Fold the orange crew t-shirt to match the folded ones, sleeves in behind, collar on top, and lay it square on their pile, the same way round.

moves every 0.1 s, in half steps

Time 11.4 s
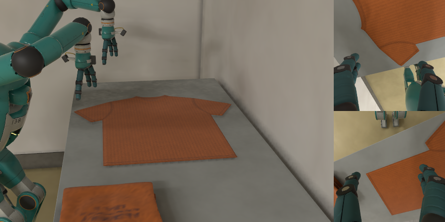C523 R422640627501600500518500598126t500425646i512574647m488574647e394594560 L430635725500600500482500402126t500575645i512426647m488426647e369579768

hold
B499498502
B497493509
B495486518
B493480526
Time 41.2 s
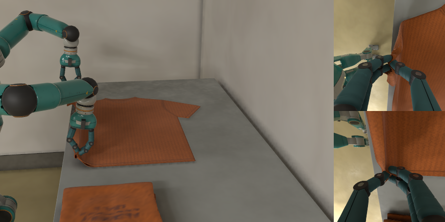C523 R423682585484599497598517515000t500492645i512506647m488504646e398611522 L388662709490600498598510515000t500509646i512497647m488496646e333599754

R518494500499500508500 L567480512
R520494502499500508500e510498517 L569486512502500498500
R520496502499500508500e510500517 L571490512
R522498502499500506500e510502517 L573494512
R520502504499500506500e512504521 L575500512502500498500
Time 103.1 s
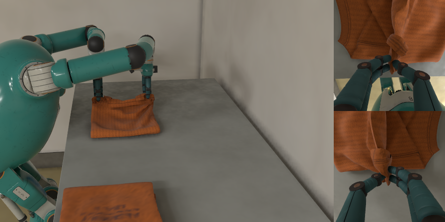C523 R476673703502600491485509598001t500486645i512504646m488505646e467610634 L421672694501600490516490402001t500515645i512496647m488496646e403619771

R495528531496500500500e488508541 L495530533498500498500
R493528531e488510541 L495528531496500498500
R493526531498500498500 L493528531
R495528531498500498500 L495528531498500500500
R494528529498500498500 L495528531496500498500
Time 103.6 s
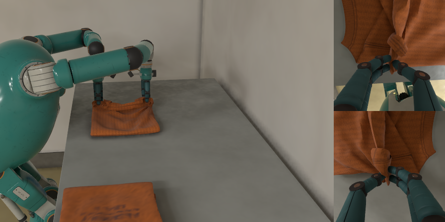C523 R475680711502599488485512598001t500486645i512504646m488505646e463614644 L420680702502599487515487402001t500515645i512497647m488496646e395624780

R494528527496500498500 L494526529
R497516516 L496516518
R499506506 L499506506
hold
hold
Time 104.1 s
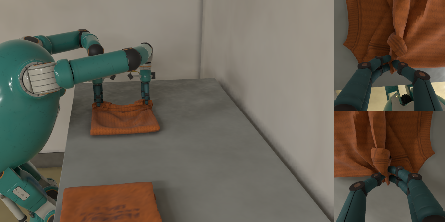C523 R474683714502599486485514598001t500486645i512504646m488505646e461617649 L419683705502599486515486402001t500515645i512497647m488496646e390626783

hold
R501502506498500500500 L499502506496500500500
R499506510494500501500 L499506512492500499500
R497508512494500499500 L497508516490500499500
R497508514494500499500 L497508516490500499500
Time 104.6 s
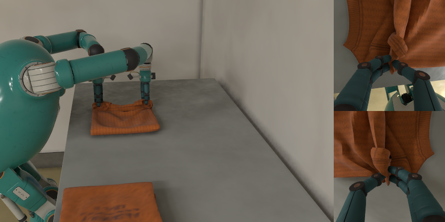C523 R474685716503598483486518597001t500486645i512504646m488505646e459618653 L419684708503598481515481403001t500515645i512497647m488496646e386628786

R499508514492500499500 L497508514490500499500
R499508514492500499500 L497508514492500497500
R499508512494498499500 L497508514492500497500
R499508510494498499500 L499508512492500499500
R499506506 L499506508
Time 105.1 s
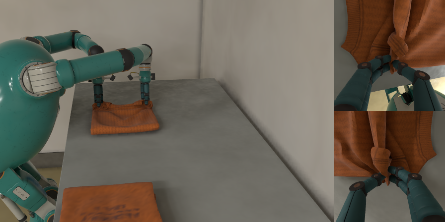C523 R474687719504597476485524596001t500486645i512504646m488505646e454620661 L418686711504596473515473405001t500515645i512497647m488496646e378629791

L500502502498500500500
hold
hold
hold
R500500504504500502500t500528484i500479488m500478488 L500500504504500500500t500472484i500523486m500521488
R501500506506500501500t500515491i500493494m500492494 L500500504508500501500t500484492i500508494m500507495
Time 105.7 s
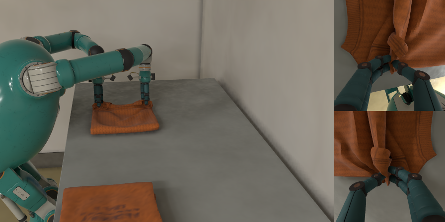C523 R474687720503597477485523596001t500486645i512504646m488505646e453621661 L418686712504596474515474405001t500515645i512497647m488496646e377629791

R498500504508502501500t500494499i500515500m500514500 L498500504508500501500t500505499i500485499m500485500
R498500504508502501500t500482500i500523500m500523500 L498500504508500501500t500517501i500474500m500473501
R501500506508500501500t500479502i500528501m500528501 L499500506508500501500t500521501i500473500m500472500e513488491
R501500506508500501500i500520501m500520501 L501500506510500501500t500517501i500479500m500480500
R498500504508500501500t500493501i500510500m500510500 L501500506510500501500t500507500i500491500m500492500
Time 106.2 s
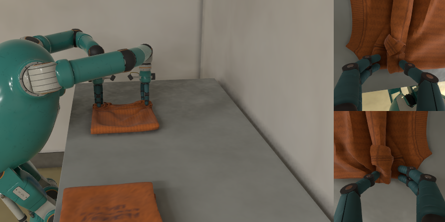C523 R474687721502599484485516598045t500468645i512529647m488530647e456620658 L418686713503598482515482403046t500532645i512470646m488469646e380627789

R498500504508500501500t500499500m500502500 L498500504508500503500t500501500m500499500
R501500506508500501500 L498500504508500503500
R501500506508500501500 L498500504510500501500
R498500504508500501500 L500500504510500501500
R498500504508500501500 L500500504508500501500
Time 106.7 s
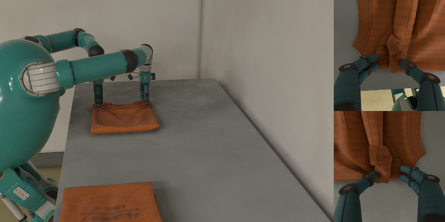C523 R473687723501600492485508599049t500467645i512532646m488532647e458620655 L418686715502600491515491402049t500534645i512467646m488468647e384626787

R498502504508500501500 L499502506508500501500
R499502506508500501500 L499500506510500501500
R501500506508500501500 L498500504510500501500
R500500504508500501500 L500500504508500501500
R500500502
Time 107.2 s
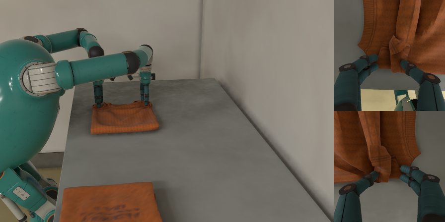C523 R473687724500600499485501599049t500467645i512532646m488532647e460621652 L418687716500600499515499401049t500534645i512467646m488468647e387625785

hold
hold
hold
hold
R499502492504500502500e510496479 L501502490506500501500
R501506484510500501500e521494464 L504506482510500501500
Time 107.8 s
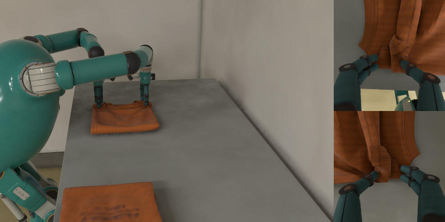C523 R473687724500600501485499599049t500467645i512532646m488532647e461621650 L418687716500600501516501401049t500534645i512467646m488468647e389626784

R502506482512500501500 L507506483512502501500
R501504488510500503500 L505504490512500503500
R498504500508500503500 L500504500508500501500
R499506506506500501500 L499504506506500501500
R497504510 L497504510
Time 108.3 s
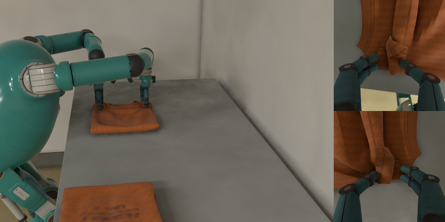C523 R473688722498599510485490598049t500467645i512532646m488532647e465621643 L418688714499599510515510402049t500533645i512467646m488468647e396626779

R497500514502500500500 L497502512
R498500518 L498500518502500500500t500499501
R498500520502500500500 L496500520
R496500520 L496502522
R496500522502500500500 L496500522502500500500
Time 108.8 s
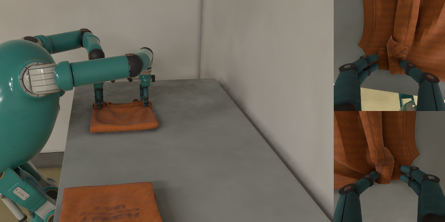C523 R472689727498599511485489598049t500467645i512532646m488532647e463622647 L418688719498599511515511402049t500533646i512467646m488468647e392625782

R496500524 L496500524
R496500524502500502500 L496500526502500502500
R496500524 L496500526502500502500t500499499
R496500524502500500500 L496500526
R496500524504500500500 L496500524502500500500
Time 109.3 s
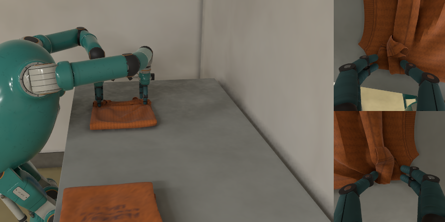C523 R471688734498599513485487598049t500467645i512532646m488532647e460623653 L417688726498599513515513402048t500533646i512467646m488468647e386624786

R496500522 L496500522504500500500e485488509
R498500520502500500500t500501500 L498500520
R498498518 L498500518
R497500514502500500500 L497500516502500502500
R497498512 L497498514
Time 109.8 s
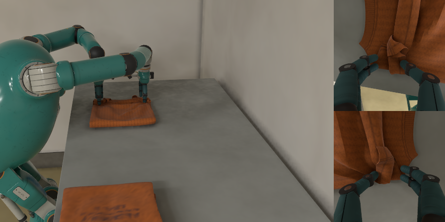C523 R470688739497599515485485598048t500467645i512532646m488532647e457624657 L416688731498599515515515402048t500533645i512467646m488468647e383622788

R499494510502500500500 L499496510
R499490508 L499492508
R501484506 L499482506
R501478506 L499476506
R499472506t500499500 L500472504t500500501
